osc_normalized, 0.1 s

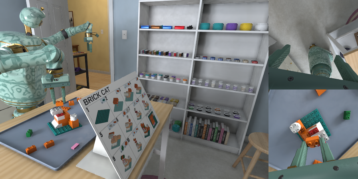R 372 -516 143, 0 -1 -100, -98 -20 0, 30. L 479 352 274, -1 0 -100, 23 -97 -1, 110. Base. Camera 568 -1284 462, 20 92 -34, 98 -20 2

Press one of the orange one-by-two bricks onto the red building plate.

[-0.049, 0.059, -0.043, -0.001, 0.002, 0.117, 0.99, 0.000, 0.000, 0.000, 0.000, 0.000, 0.000, -1.00, 0.000, 0.000, 0.000]
